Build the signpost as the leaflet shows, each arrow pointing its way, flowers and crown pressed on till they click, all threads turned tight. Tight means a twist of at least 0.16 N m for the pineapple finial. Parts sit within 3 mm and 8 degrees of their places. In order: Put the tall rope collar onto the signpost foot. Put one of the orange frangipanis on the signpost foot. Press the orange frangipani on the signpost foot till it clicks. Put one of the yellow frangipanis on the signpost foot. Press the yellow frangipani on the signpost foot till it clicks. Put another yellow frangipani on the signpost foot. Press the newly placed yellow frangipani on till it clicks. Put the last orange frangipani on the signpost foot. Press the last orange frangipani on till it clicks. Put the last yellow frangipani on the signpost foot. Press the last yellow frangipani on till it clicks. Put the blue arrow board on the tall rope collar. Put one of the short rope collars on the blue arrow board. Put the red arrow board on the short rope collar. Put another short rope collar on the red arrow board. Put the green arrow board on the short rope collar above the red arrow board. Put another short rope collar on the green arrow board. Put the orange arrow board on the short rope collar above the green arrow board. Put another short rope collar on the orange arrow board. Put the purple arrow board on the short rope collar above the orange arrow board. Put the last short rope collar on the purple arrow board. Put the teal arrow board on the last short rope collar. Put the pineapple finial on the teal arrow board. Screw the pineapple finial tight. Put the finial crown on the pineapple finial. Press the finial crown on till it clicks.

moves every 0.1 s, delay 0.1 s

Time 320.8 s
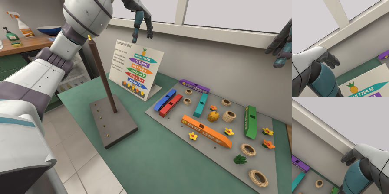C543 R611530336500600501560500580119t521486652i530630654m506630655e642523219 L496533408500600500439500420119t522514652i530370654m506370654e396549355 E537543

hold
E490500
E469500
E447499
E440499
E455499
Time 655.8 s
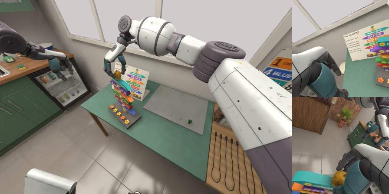C546 R454582384501600499413500452040t522528653i534587655m509588655e559538329 L385579373500600499496499400026t522474653i522410655m509445593e326541248 E512546

R501500500500503500500t500499500i500499500m500498499
R501500501500504500500t501504499i499498499m500496498
R501501500500512500500t501508499i499496499m500494498
R501500500500521500500t501512498i499494499m500492498
R501500500501530500500i499494499e533486494
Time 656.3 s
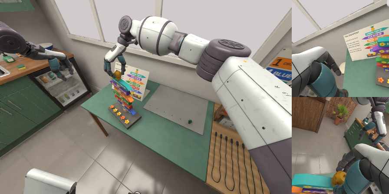C546 R454582384501600499408501461036t521530653i534585655m509586654e563537329 L385579373500600499496499400026t522474653i522410655m509445593e326541248 E512546

R500500499501537500500
R500500499501540501500e533468490
R500500500501537501500
R500500500501534501500e514459490
R499500499500532501500
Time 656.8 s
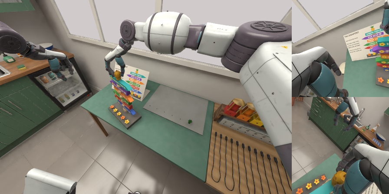C546 R454582384501600499403501525035t521530653i534584655m509586655e577524325 L385579373500600499496499400026t522474653i522410655m509445593e326541248 E512546

R499500499500532501500e496452489
R499500500501532500500
R499500499501531500500e486467492
R499500499501533500500e489493500
R498500500501536499500e489513507
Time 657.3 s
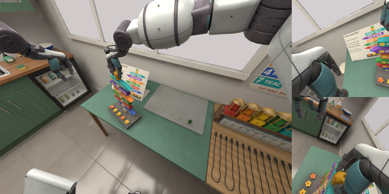C546 R453582384499600498434501575035t521530653i534584655m509586655e575502320 L385579373500600499496499400026t522474653i522410655m509445593e326541248 E512546

R498500500501539499500e482519510
R498500500501543499500
R497500500501548499500e458504507
R496499500501550499500e455529513
R496499501501550498500e453544515
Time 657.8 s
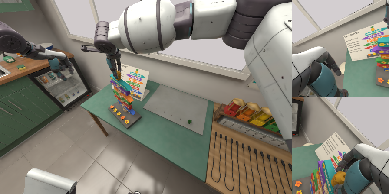C546 R453582384498600499506501600035t521530653i534584655m509586655e562508324 L385578373500600499496499400026t522474653i522410655m509445593e326541248 E512546

R498500501500544498500t503511497m499492497e453530509
R498500500500535498500
R498499499501522498500
hold
R498499499500502499500
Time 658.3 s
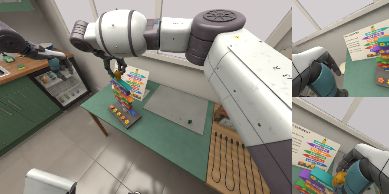C546 R453582384498600501571501571034t521531652i533583655m508587655e543521328 L385578372500600499496499400026t522474653i522410655m509445593e326541248 E512546

hold
R498499499t502509499
R498499499500501500500t501505499i500498499m500496499
R498499499500502500500t500501500i500501500m500501500
R498499499500495500500t500499500
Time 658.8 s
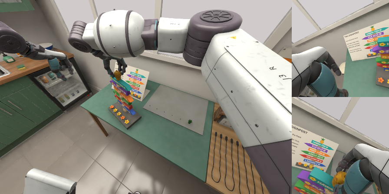C546 R453582384499600501572500570034t521531653i533583655m508587655e542521328 L385578372500600499496499400026t522474653i522410655m509445593e326541248 E512546

R499500499499483500500i500501500
R500500499499468500500t500498500m500500499e533494499
R501500499500454500500t500498500i500502500
R502499498500448501500t500495500i500504500m500503500e556502497
R502500498499447501500t500496500
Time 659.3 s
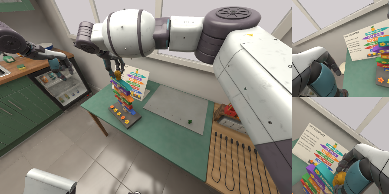C546 R452582384500600500535500594038t521529653i534585655m508589655e555519327 L385579373500600500496500400026t522474653i522410655m509445593e326541248 E512546

R502500499499449502500i500504500e550510494
R502501500499454502500i500503500m501500500e539492491
R502500500499457502500e528477489
R502499499499461502500e520485492
R502498500499465502500t500499501e516506497
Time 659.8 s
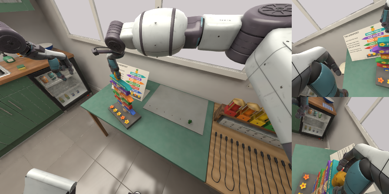C546 R453583383501600499446501584046t521525653i534591655m509592655e576516324 L385578373500600499496499400026t522474653i522410655m509445593e326541248 E512546

R502500501499467502500
R502500502499467502500
R502501502498466501500
R501500501498466500500e489534507
R500500500499464500500
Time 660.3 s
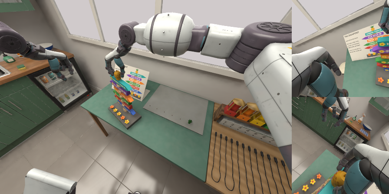C546 R454582383501600499404501529047t521524654i534591655m509592655e578532325 L385579373500600499496499400026t522474653i522410655m509445593e326541248 E512546

R500500500499461500500
R500501501498459500500e462521508
R500500501498463500500
R499500501499469500500e463494504
R499500500499481499500
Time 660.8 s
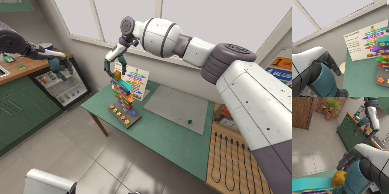C546 R455582384500600500406500466047t521525654i534591655m509592655e565541328 L385578372500600499496499400026t522474653i522410655m509445593e326541248 E512546

R500498499500493499500
hold
hold
hold
hold
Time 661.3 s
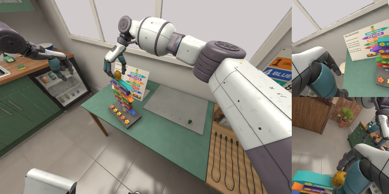C546 R455582384500600500413500450047t521525654i534591655m509592655e559539329 L385579373500600500496500400026t522474653i522410655m509445593e326541248 E512546

Rt500504500i500497500m500496500
R500500500500502500500t500506500i500495500m500494500
R500500500500503500500i500495500m500494500
R501500500500503500500t500505500i500495500m500494500
R501500501500503500500t501500500i500495500m500499499e504495500
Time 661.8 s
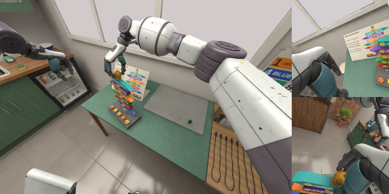C546 R455582384501600499412500452038t521529654i534587655m509588655e560539329 L385579373500600499496499400026t522474653i522410655m509445593e326541248 E512546

R501500501500505500500t501501500i500499500m500497499
R500500500500513500500t501506498i500498499m499495498
R501500500500523500500t501511498i499496499m499493498
R501500499500531500500t501515497i499494499m499492498e533486494
R500500499500537500500i499494499m500493498
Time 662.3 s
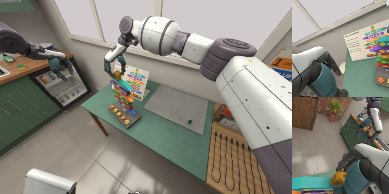C546 R454582384501600499403501478035t521531653i534585655m509586655e570534327 L385579372500600499496499400026t522474653i522410655m509445593e326541248 E512546

R500500499501539501500t501513497e531469490
R499500499501536501500
R499500499501534501500m500492498
R499500499501533501500e504454490
R499500499501532501500
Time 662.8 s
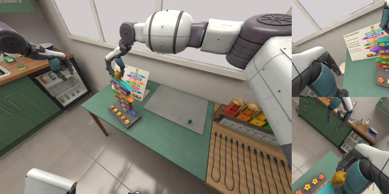C546 R454582384500600498410501544034t521531653i534584655m509586655e578515323 L385579373500600499496499400026t522474653i522410655m509445593e326541248 E512546

R499500499501531500500
R498500500500532500500e485470494
R498500500500534500500e487495501
R498500500501536499500e489516508
R497499500501539499500e482525512
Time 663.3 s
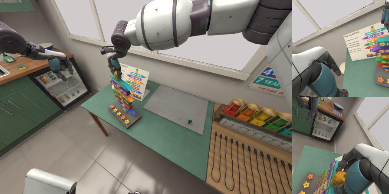C546 R453583384499600498452501588034t520531653i534584655m509586655e573506322 L385579373500600499496499400026t522474653i522410655m509445593e326541248 E512546

R497499500501543499500
R496499501501547499500e460515509
R495499501501548499500e457537513
R496499501501546499500e455534511
R497500501500537498500
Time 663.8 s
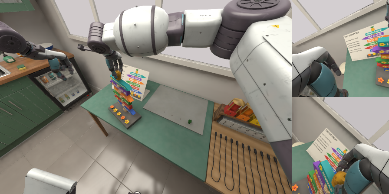C546 R453583384497600499533502594034t519531653i534583655m509586655e555521328 L385579373500600499496499400026t522474653i522410655m509445593e326541249 E512546

R497500500500526498500
R497499500501513498500
R498499500
Rt505513498
R498499500500500500500
